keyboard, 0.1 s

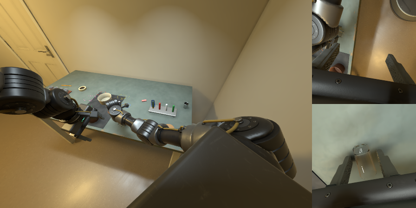R -262 667 472, 4 100 5, 86 -1 -50, 52. L -281 416 266, 12 97 22, -29 24 -92, 97. Camera 685, 0 70 71, 100 0 0

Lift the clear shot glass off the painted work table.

R> r9 L> x3
